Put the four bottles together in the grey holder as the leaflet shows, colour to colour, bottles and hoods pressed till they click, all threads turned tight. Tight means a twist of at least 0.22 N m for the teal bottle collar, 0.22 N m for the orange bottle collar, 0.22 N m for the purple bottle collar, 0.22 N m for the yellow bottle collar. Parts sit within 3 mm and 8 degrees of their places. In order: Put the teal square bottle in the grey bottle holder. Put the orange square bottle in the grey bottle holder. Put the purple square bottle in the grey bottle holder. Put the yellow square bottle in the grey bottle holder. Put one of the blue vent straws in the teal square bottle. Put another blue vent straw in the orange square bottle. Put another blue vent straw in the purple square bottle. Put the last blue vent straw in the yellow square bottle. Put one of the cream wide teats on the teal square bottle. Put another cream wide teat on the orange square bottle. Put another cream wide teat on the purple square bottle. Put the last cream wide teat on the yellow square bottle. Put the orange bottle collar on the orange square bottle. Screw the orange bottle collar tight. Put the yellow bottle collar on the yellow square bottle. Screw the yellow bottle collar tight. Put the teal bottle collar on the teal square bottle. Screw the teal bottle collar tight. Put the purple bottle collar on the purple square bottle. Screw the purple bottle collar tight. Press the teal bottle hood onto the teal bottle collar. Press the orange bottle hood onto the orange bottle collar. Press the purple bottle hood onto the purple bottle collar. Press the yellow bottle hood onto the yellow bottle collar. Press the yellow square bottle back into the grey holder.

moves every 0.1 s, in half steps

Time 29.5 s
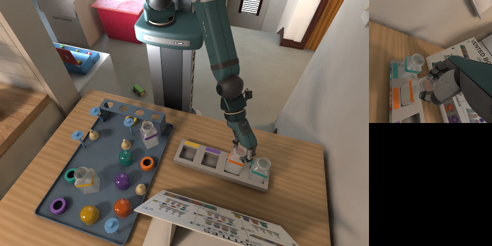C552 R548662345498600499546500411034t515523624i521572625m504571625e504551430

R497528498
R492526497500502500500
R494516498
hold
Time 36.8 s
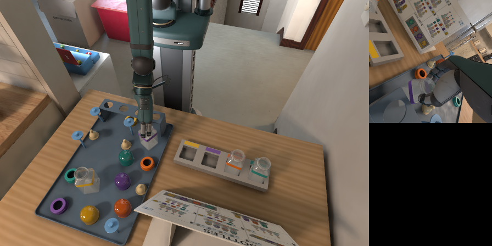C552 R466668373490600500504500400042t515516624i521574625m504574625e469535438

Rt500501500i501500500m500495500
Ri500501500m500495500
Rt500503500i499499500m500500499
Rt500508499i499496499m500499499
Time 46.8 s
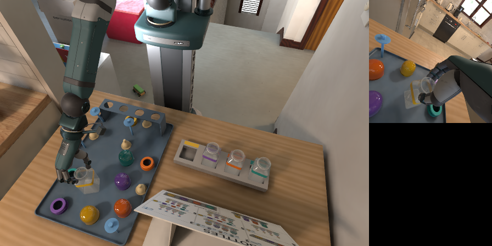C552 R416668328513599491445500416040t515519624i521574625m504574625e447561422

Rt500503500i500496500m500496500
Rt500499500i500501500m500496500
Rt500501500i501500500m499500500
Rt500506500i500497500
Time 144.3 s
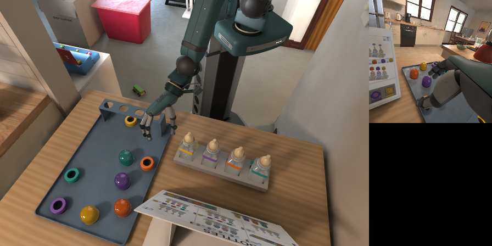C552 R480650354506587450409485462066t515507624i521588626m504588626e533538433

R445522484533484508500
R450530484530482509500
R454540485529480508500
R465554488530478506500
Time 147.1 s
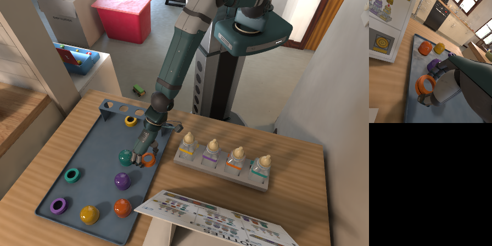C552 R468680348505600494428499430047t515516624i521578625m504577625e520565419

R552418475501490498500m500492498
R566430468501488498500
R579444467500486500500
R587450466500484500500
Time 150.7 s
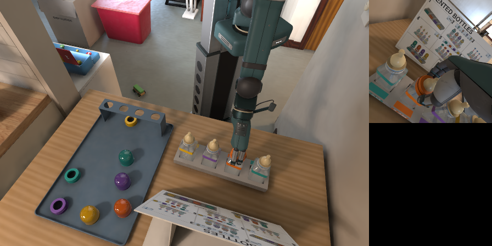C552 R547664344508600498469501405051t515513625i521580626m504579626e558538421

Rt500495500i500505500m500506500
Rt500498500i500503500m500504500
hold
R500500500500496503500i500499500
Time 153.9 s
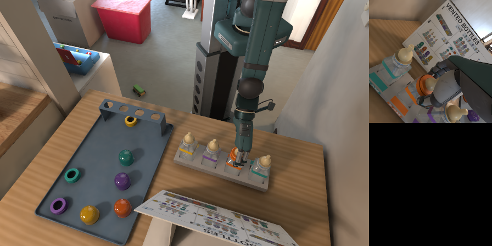C552 R548665345492600500493499400057t515511624i522583625m503583625e559539421

R513504506492412570500i499500500
R511506508480420571500
R509506509476440559500t500505500i500497500m500499500
R505506506480464540500i500495500m500495500
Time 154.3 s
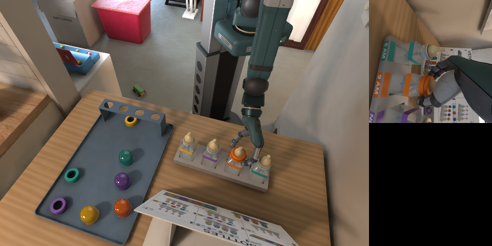C552 R549665345451582472549500413056t515512624i521583625m504583626e562540419

R499502502495494507500i500495500
R495500497514524473500i500499500m500499500
R491496491522550447500t500506499i500497499m500499499
R490494490523572433500t501510499i500495499m500498499
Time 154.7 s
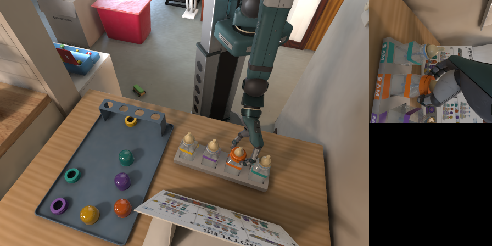C552 R548666345460590483536499407050t515515624i521580625m504580626e561539420

R489494492513584429500i500494499
R488496496504588432500t501510499i499492500m500495500
R489498502490590434500
R488500506479590436500t502510499
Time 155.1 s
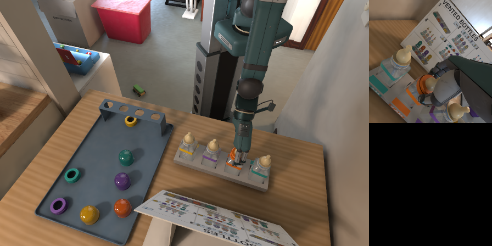C552 R548666345507600497470499404048t514516624i521579626m504579625e558539421

R490502510466586437500t502509499i500494499
R492506511456578440500t501506499i500496499m500498499
R494506513456558452500t500502500i500498500m500499500
R496506512461538465500t500499500i500501500m500501500
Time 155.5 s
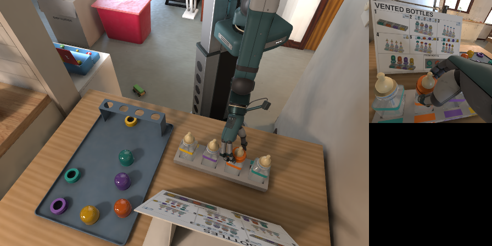C552 R547666345536583457423500436049t515515624i522579626m504579625e556542418

R498502506478520482500t500497500i499503500m500503500
R500502503492506494500t500496500i499504500m500504500
Ri500503500
Ri500501500
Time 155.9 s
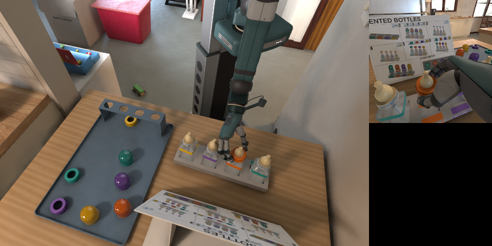C552 R547666345538574445418500443057t514512624i521583626m504583625e555544416

R500500500503498502500
R501496496515486513500t501499500
R503492492531472526500
R505492489543450543500
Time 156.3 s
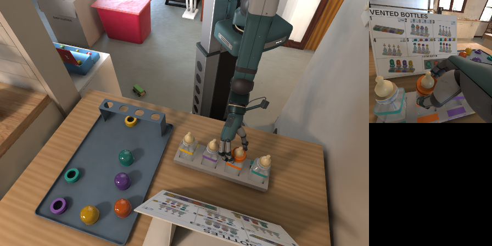C552 R547666345535584459425499434058t515511624i521583626m504584625e556541419

R505494489546430556500
R509494491540418562500
R510496492527412563500
R512498496514410564500
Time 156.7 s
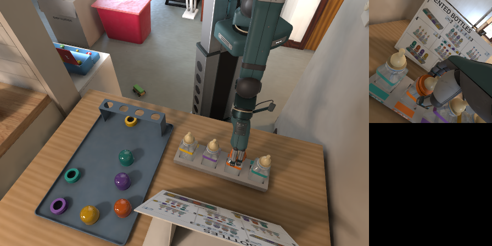C552 R548665345504600498475499403058t515511624i521583626m504584625e558539421

R513500502505410567500
R513504506491414569500
R511506508480420571500
R509506509478440560500t500505500i500497500m500498500
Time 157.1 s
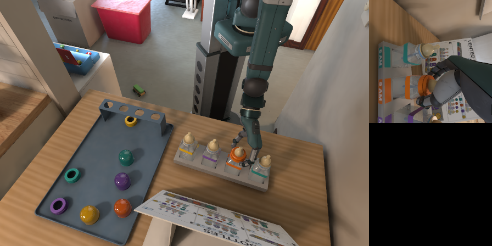C552 R548665345457588480540499408058t515511624i521583626m504584625e562539420

R504506508480464542500i500496500m500495500
R499502502495494507500i500495500m500495500
R495500497514524473500t500502500i500498500m500499500
R491496491522550447500t500506499i500497499m500499499
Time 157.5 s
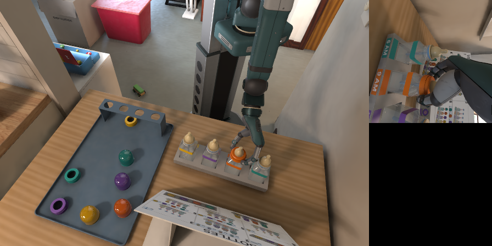C552 R548666345452584474547499412051t515514624i521580626m504580625e562540419

R491494491523572433500t501510499i500494499m500498499
R490494493515584430500
R488496496504588432500t502510499i499492500m500496500
R489498502490590434500
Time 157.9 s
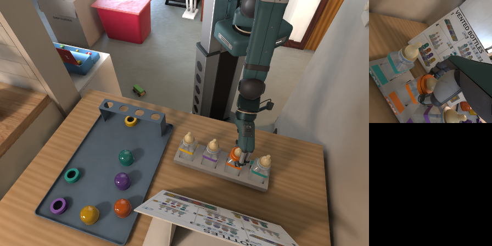C552 R548666345495600500488500401048t515516624i521580625m504580625e559539420

R488500506479590436500m500496500
R489502509465586439500
R492504511455578439500t501507499i500495499m500497500
R494506513456560452500t500502500i500498500m500499500
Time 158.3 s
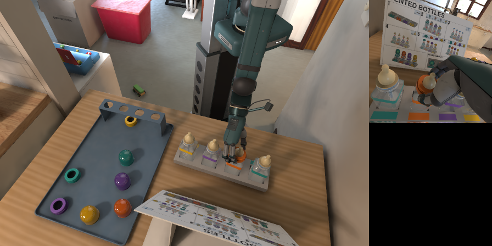C552 R547666345533588467430499429048t515516624i521579626m504579625e556540420

R496504509466536469500t500499500i500501500m500501500
R499500502493506495500t500497500i500503500m500503500
R502496497522478520500t500497500i500504500m500504500
R506492492539452542500
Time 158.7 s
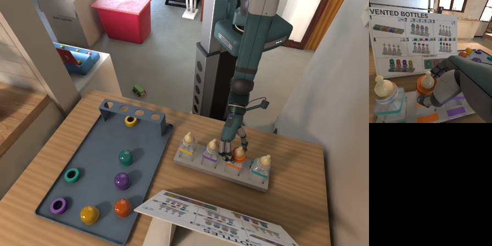C552 R547666345535584459425499434054t515513624i521582626m504582625e556541419

R506494487546430556500t500497500m500501500
R508494489540416562500
R510496492529412564500
R511498498514410564500i500499499
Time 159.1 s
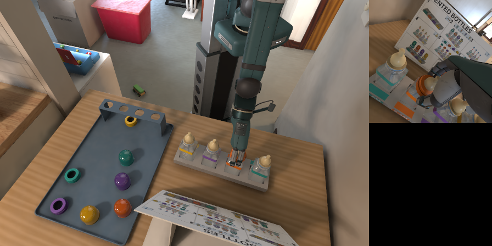C552 R548665345503600498476499403058t515511624i521584626m504583625e558539421

R513500502505410567500
R513504506491414569500
R511506508481422569500t500501500i500499500
R509506509478442560500t500505500i500497500m500499500
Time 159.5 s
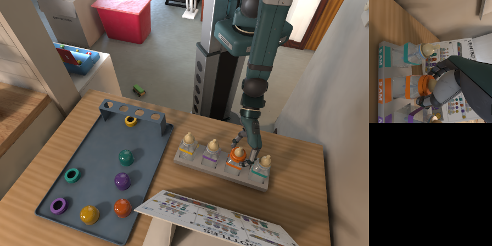C552 R548666345457588480540499408058t515510624i521583625m504583625e562539420

R505506506480462542500i500495500m500495500
R499502502497494508500t500504500
R495500497514524473500i500498500m501500500
R493496493522552447500t500505500i500496500m501500500
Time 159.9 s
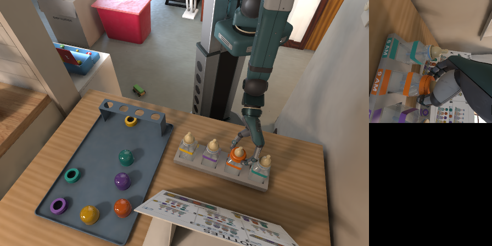C552 R548666345452584474547499412051t515514624i522580625m504580625e562540419

R490494490523572433500t501509499i499494500m500499500
R487494494513584429500t501509499i499493500
R488496496501590432500t501510498i499492499m500496499
R489498502490590434500t501510499i499491499
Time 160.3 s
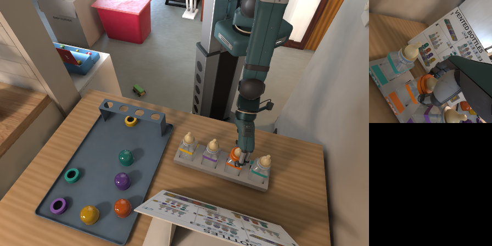C552 R548666345495600500487499401048t515516624i521580626m504580625e559539420

R489498505479588436500
R490502510466586437500t502509499i500492499
R491504513456578440500t502507499i500494499m500498500
R494504513456560452500t501502500i500498500m500499500
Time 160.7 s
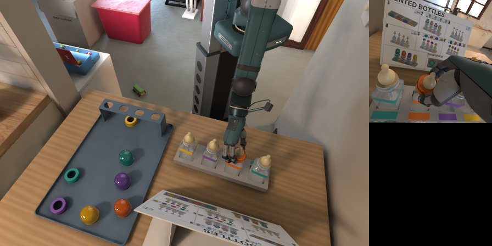C552 R547666345533589467430500429048t514516624i521579625m504579625e556541419

R498504510461538465500t500499500i500501500m500501500
R498502506478520482500t500497500i500503500m500503500
R499502504492506494500t500496500i500504500m500504500
hold
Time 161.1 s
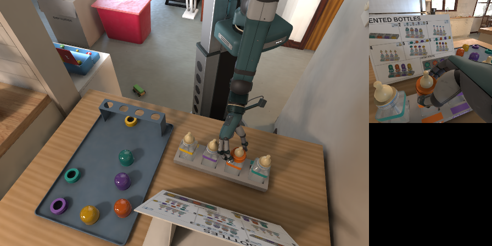C552 R547666345538574445418500443054t514513624i521582626m504582625e555544416

R500500500i500501500m500501500
Rt501499500
Rt501499500
R501498498510492507500
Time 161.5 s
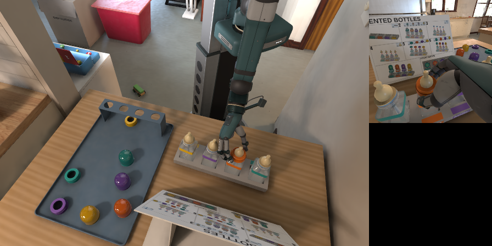C552 R547666345538574445418500443057t515511624i521583626m504583625e555544416

R502496494523480519500
R504494491536462535500
R505494489546438549500
R508492489544422560500
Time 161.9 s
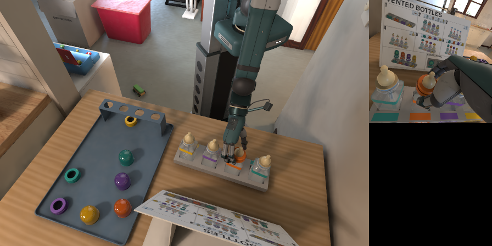C552 R548666345528593477438499421058t515510624i521583626m504583625e557540420

R509494491533414562500
R511498495521412564500
R513500499510410566500
R512502504496412568500
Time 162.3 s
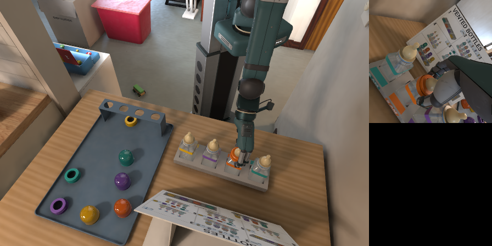C552 R548666345485599499502499400058t515510624i521583626m504583625e560539420

R511504508484416572500
R510506510479430566500t500503500i500499500
R509506509478452553500t500507500i500496500m500498501
R502504504487478525500t500505500i500495500m500496501
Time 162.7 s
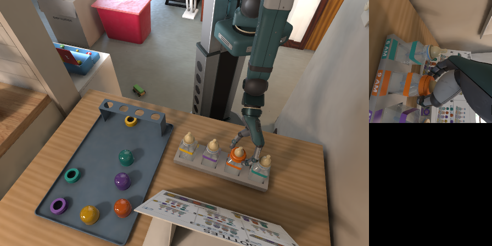C552 R549666345448580468552500415054t515513624i521582626m504583625e562540419

R497500498507508490500m500495500
R493498493519538459500t500503500m500499500
R491496491524562438500t501507499i499496499m500500499
R490494493520580429500t501510498i499494499m500499499
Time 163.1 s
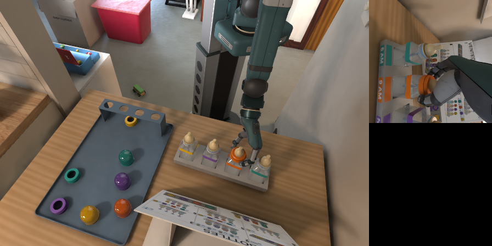C552 R548666345465593488530499405050t515516624i521580625m504580625e561539420

R489496495508588430500t501509499m500498499
R488498499495590433500t501510499i500492499m500496500
R488498504484590435500
R488500506473588437500m500496500
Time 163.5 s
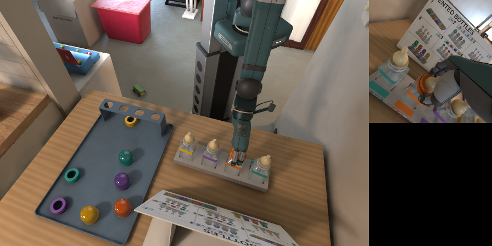C552 R548666345513599494462499407048t514517624i522580625m504580625e558539420

R490504510460582438500t502509499
R491506513453570445500t501505500i499496500m500498500
R495506511457548457500t500501500i500501500m500501500
R498502506t499498500i500502500m500503500
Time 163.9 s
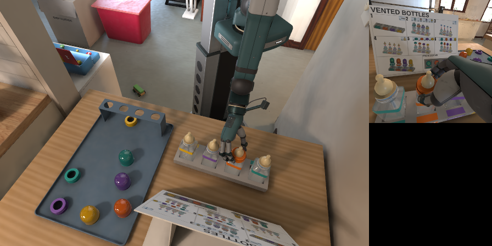C552 R547666345537580452421500439049t515516624i522580625m504580625e555543417

R500498500510492507500t500497500i500504500m500505500
R503494492533464533500t500497500
R506492487545438551500m500501500
R508494489544422560500t500497500i499500500
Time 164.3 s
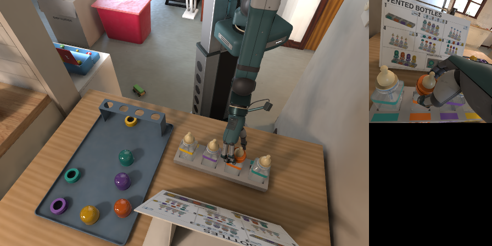C552 R547666345528593476438498421056t514513624i522584625m504584625e557540420

R510496492534414563500
R511496495521410564500t501498500
R513498499510410566500
R512502504496412568500
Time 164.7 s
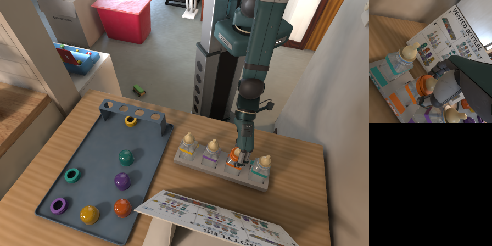C552 R548666345485599499502499400058t515510624i521584625m504583625e560539420

R511506508484416572500
R510506510479430566500t500503500i500499500
R507506507478452553500t500507500i500496500m500498500
R502504504487478525500t500505500i500495500m500495500
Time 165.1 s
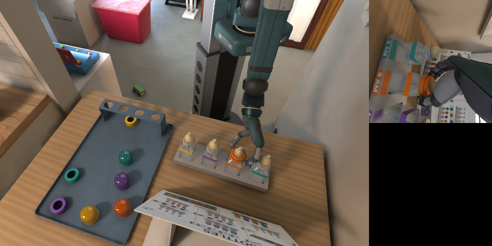C552 R549666345448579468552500415055t515513625i521582625m504583625e562540418

R498500499507510490500
R493496493520538458500i500499500m500501500
R491496491524562438500t500506499i500497500m500501500
R490496493519578431500t501510499i500494500m500499500
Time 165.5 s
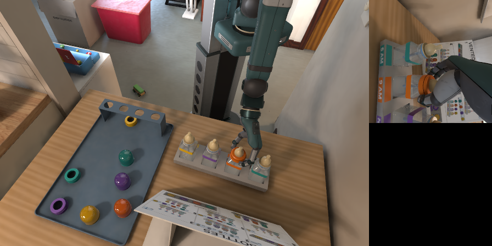C552 R548666345465593488529499404051t515515624i521580625m504581625e561539420

R489496495508586430500
R487496498495590433500t502510499i500491499m500496500
R488498504484590435500
R488502506473588437500
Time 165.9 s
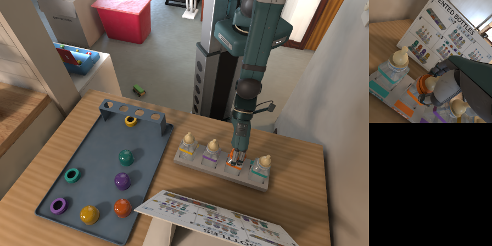C552 R548666345513599494462499407048t515517624i522579626m504580625e558539420

R490504510460584438500t502508499i499493499
R492504511455568446500t501504500i499497500m500499500
R495506511457548457500t500501500i500501500m501500500
R496504509469528474500t500498500i500502500m500502500
